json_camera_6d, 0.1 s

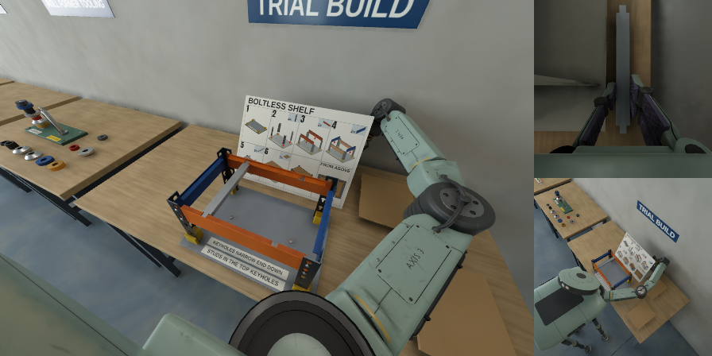R 276 -81 744, -43 50 75, 39 -64 66, 21. Base. Head 23 45. Camera 500, 0 -71 -70
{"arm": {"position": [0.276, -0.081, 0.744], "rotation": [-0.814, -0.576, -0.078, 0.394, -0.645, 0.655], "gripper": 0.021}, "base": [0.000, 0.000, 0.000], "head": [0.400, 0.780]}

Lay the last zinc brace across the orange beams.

{"arm": {"position": [0.276, -0.102, 0.723], "rotation": [-0.813, -0.577, -0.080, 0.393, -0.645, 0.655], "gripper": 0.002}, "base": [0.000, 0.000, 0.000], "head": [0.398, 0.779]}
